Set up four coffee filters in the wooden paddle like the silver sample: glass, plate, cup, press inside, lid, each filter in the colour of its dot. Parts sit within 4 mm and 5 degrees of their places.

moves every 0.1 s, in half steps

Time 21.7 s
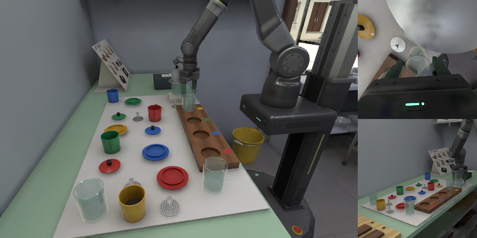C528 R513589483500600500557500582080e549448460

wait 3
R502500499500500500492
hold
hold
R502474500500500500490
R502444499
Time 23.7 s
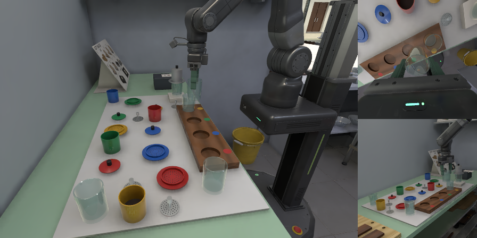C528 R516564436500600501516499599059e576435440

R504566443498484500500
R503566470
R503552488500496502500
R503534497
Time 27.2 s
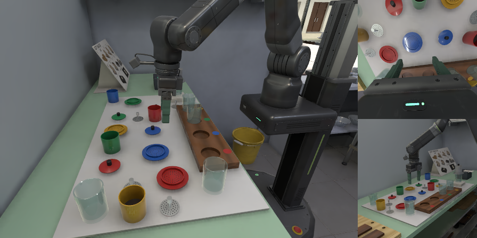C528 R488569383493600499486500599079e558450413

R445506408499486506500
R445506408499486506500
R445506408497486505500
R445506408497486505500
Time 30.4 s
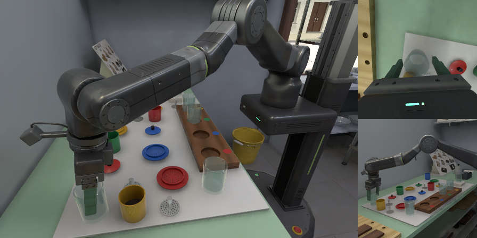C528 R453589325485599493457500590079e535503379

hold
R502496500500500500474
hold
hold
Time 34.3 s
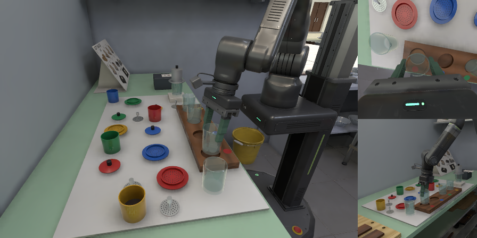C528 R525579373485599493457500590059e576445407

hold
hold
R501506504
R501514504
R501522502
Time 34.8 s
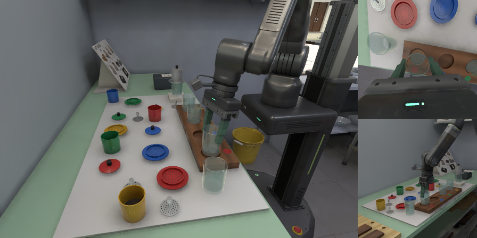C528 R525581374485599493457500590059e575445406

R500524500
R500518502
R501510502500500500521
hold
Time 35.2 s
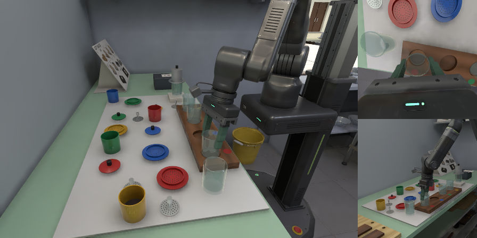C528 R525585373485599493457500590059e573448403

hold
R501500502
hold
hold
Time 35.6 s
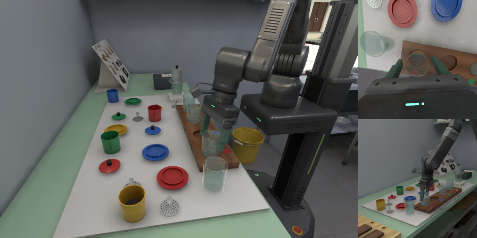C528 R525585374485599493457500590080e573448403

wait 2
R501476502
R501448502
R502422500
R501414494
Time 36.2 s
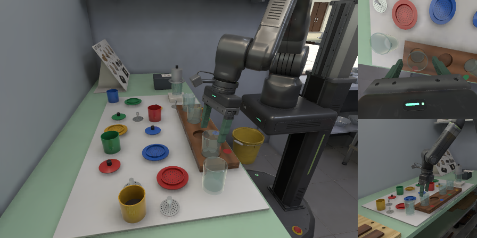C528 R525576373485599493457500590080e578443409

R499442461501500494500
R496484425505500487500
R496516406508502483500
R498528409508500485500
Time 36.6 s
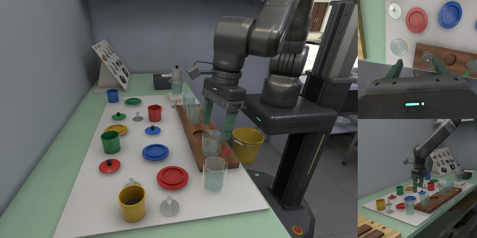C528 R525570360492600497458500591080e578445405

R498528425505500489500
R498526442502500490500
R498524465501500494500
R500520482501500496500
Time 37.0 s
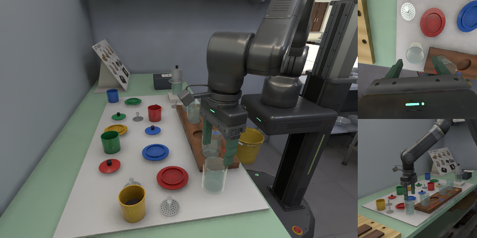C528 R524576346499600500458500591080e573453394

R502510492
hold
R501498502
hold
hold
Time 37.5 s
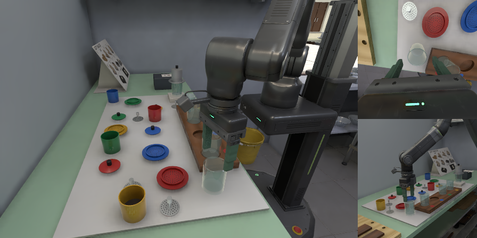C528 R524577345500600500458500591080e572455392

R501514502
R501530502
R501540502
R501540502
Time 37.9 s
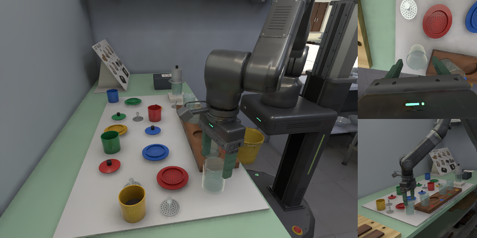C528 R524584345500600500458500591080e570457390

R501534502
R501522502
R501510502
R501502502
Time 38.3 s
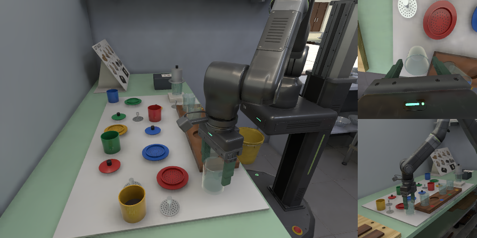C528 R524589345500600500458500591080e569460387

hold
R501498502500500502473
hold
hold
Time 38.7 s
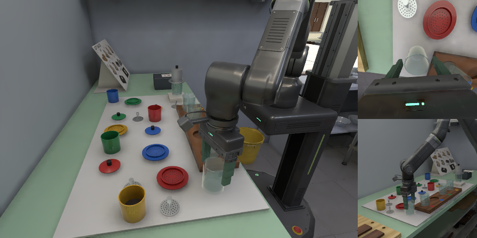C528 R524589346499600500458500591080e569460387

hold
hold
hold
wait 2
R502498500500500500492
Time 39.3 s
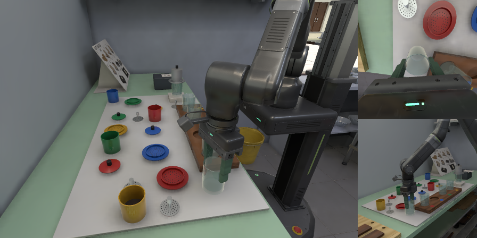C528 R524589346499600500458500591059e569460387

hold
hold
hold
R500472502498500500490
R501444502
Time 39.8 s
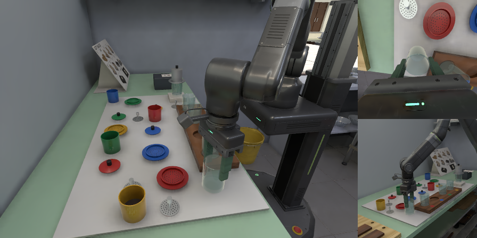C528 R524585345500600499458500591059e570459388

R502416509
R500400516
R499402539
R499418564
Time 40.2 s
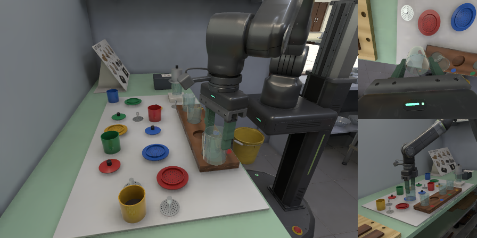C528 R524566351500600499458500591059e575449399

R497446588
R495472604
R495490610
R495498610
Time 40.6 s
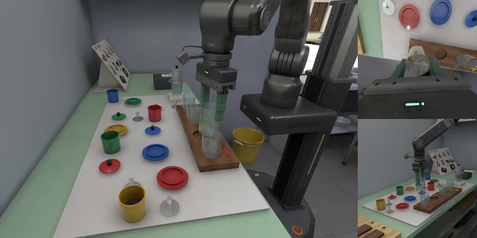C528 R522560373500600499458501591059e578441414

R495506610
R496512608
R496532600
R496552583
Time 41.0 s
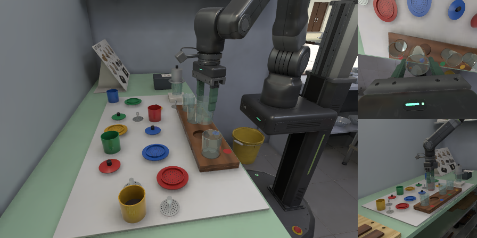C528 R521566395500600499458501591059e578438423

R496564557
R499562531502500500500
R501548515
R502532507
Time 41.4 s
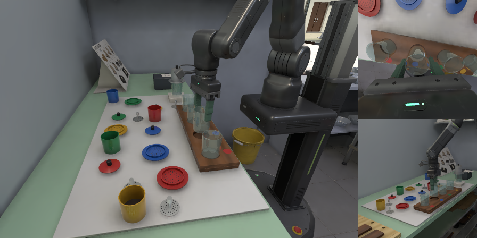C528 R521578401500600500458500591059e570442420

R503516503
hold
hold
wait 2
R500506502
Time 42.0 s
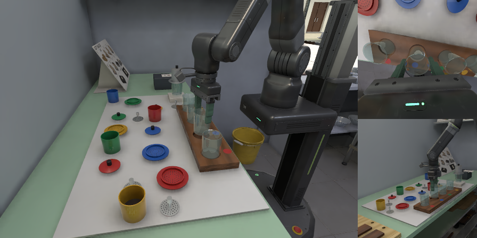C528 R521579401500600500458500591059e569443418

R500516502
R501524502
R501524502
R502516500
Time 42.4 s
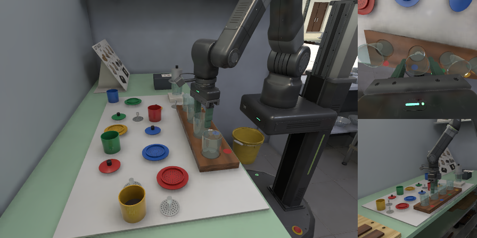C528 R521584401500600500458500591059e565445416

R502510500500500500521
hold
hold
hold
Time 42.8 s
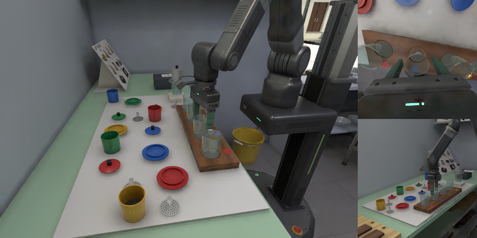C528 R521585401500600500458500591080e564446415

hold
hold
R501472502
R500444500
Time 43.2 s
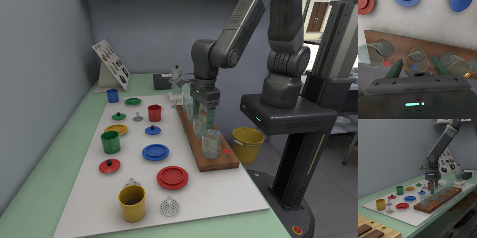C528 R521582401500600500458500591080e566445416

R499420498
R495416486
R478446455
R462490422
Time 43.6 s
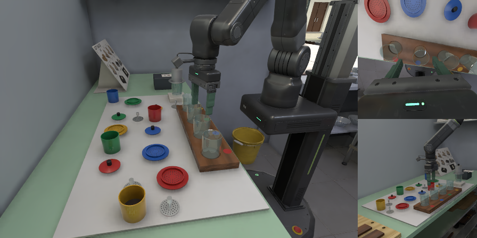C528 R518568394499600500458500591080e574440422

R454518404
R454526404500500500527
R455528406
R457530409
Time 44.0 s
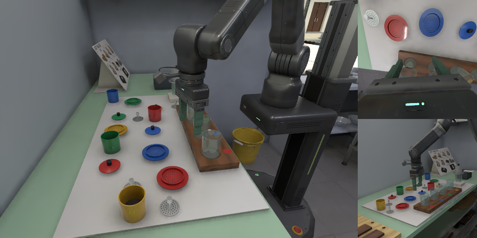C528 R507574373500600501458499591080e565448408

R457530409498500500500
R458530413
R464528427
R473526442
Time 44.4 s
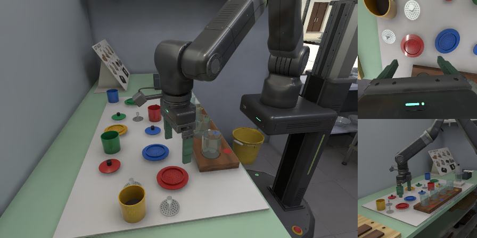C528 R499581356501600500458500591107e557460396

R482522463
R491518479
R496508493
hold
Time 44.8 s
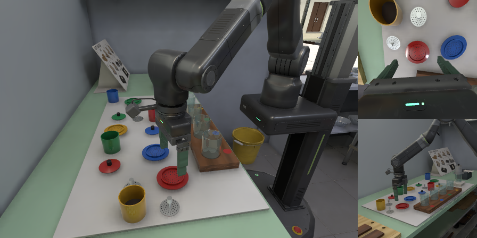C528 R497584351500600500458500591107e555465391

hold
R501498502
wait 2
R501522502
R503546503
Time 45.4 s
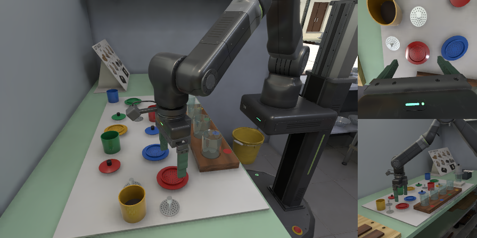C528 R497587351500600500458500591107e554466391

R504562501
R504562501
R503550503
R501534502
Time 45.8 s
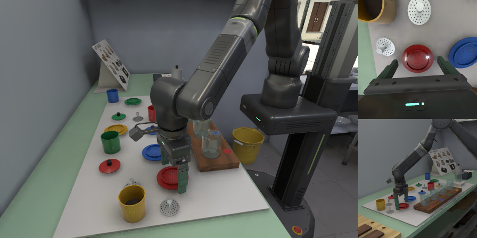C528 R497600351500600500458500591107e551473387

R501516502
R501504502
R501498502502500500500
R501498502502500500474
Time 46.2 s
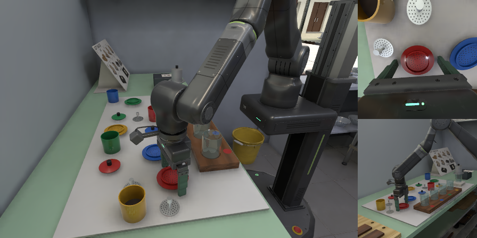C528 R497601351500600501458499591107e550474386

hold
hold
hold
hold
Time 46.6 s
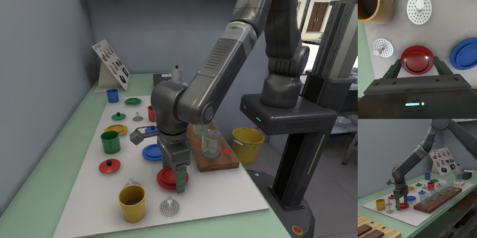C528 R497601351500600501458499591086e550474386

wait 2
R501498502498500500493
R501498502498500500504
R501498502500500500500
hold
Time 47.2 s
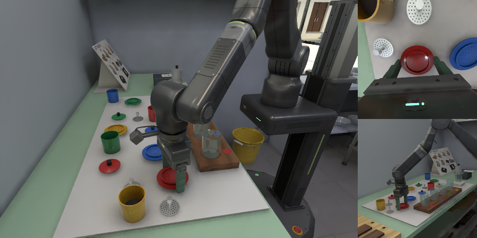C528 R497601351500600500458500591086e550474386

hold
hold
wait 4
R501472502500500500490
R503442503
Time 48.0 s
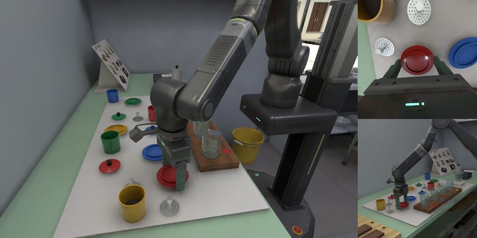C528 R497597351500600501458500591086e550473386

R514414512
R529404524
R548410539
R566430551
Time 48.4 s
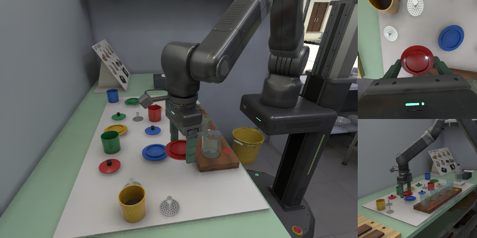C528 R505579357500600500458500591086e559459395

R578452561
R583472564
R576486560
R562494550
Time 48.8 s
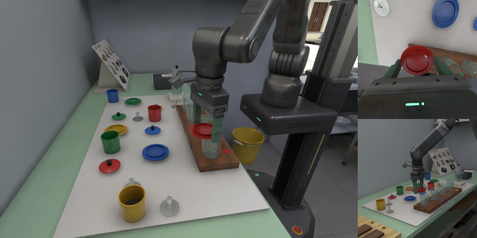C528 R521574370500600500458500591086e571447405

R543502535
R528506521
R514506512
hold
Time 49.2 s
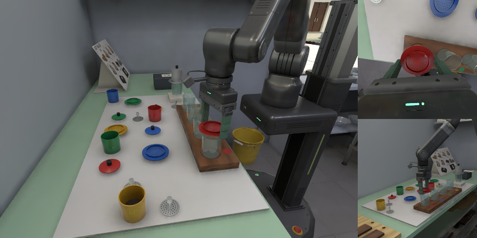C528 R526575374500600501458500591086e574445408

hold
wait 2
R500506502
R500516502
R500520502
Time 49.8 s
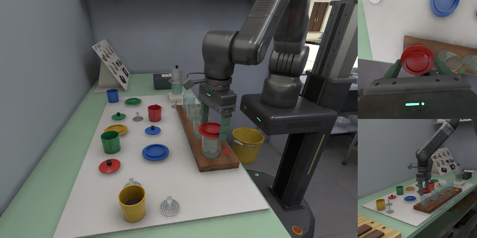C528 R526577374500600501458500591086e573446407

R500518500
R501512502
R501508502500500500518
hold
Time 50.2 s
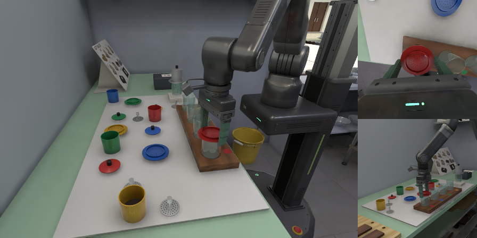C528 R526580374500600501458499591086e572447405

hold
hold
hold
hold
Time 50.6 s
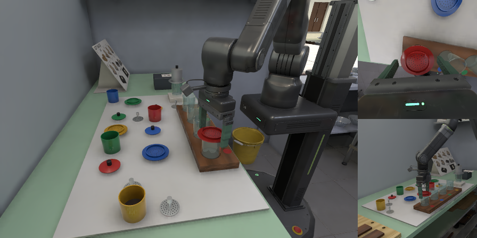C528 R526580374500600501458499591104e572447405

hold
hold
R501472502
R493448502
R459458508498492501500
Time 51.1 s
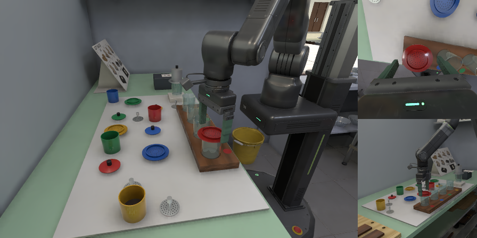C528 R525575374500600501458500591104e574445408

R419484513500486500500
R395508515500482500500
R391522516500482500503
R395528517500482502500
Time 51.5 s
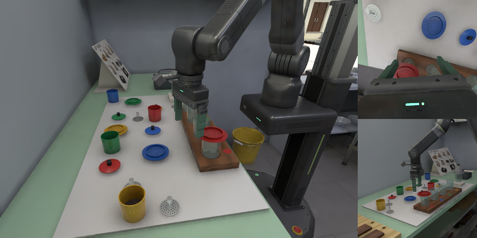C528 R505575376500600500447500585104e562450408

R399528516500482502500
R412528513500484502500
R429528511500488502500
R454524509500492502500
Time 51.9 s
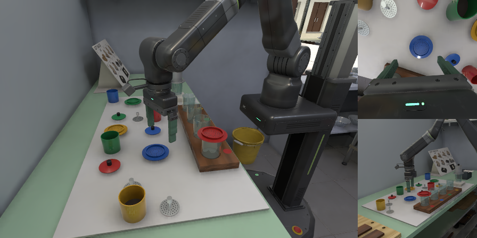C528 R485581379500600500437500578107e548460406

R476518506
R491508504500498500500
R498502501
hold
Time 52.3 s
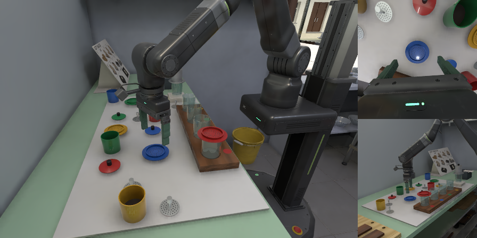C528 R482584380500600500436500577107e545463405

hold
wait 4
R502496500
hold
hold
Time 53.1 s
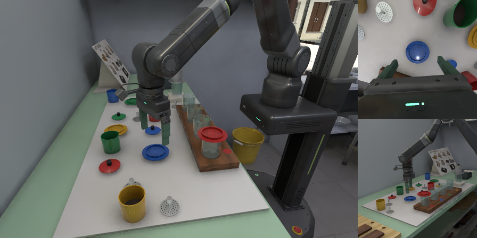C528 R482584379500600500436500577107e545463405

hold
R501522502
R503546503
R503562503
R501564502
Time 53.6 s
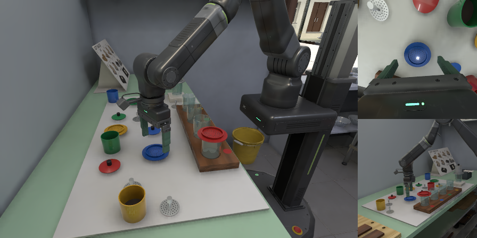C528 R482592379500600500436500577107e542467403

R503554503
R501536502
R501516502
hold
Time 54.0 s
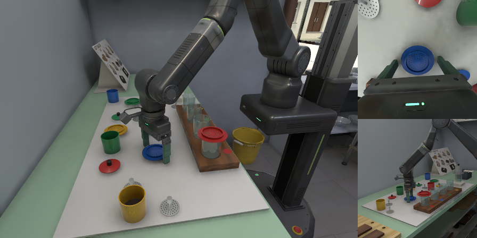C528 R482601379500600500436500577107e539472400

hold
R502498500500500502474
hold
hold
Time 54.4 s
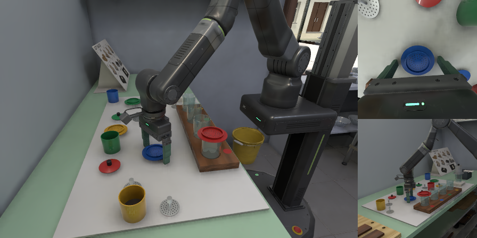C528 R482601379499600500436500577097e539472400

R501498502
hold
hold
R501498502500500500493
R501498502500500500504
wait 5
R503474503500500500490
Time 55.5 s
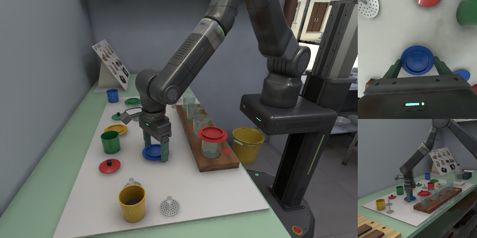C528 R482601380500600500436500577086e539472400

R507448504
R522426512
R538418522
R556422532
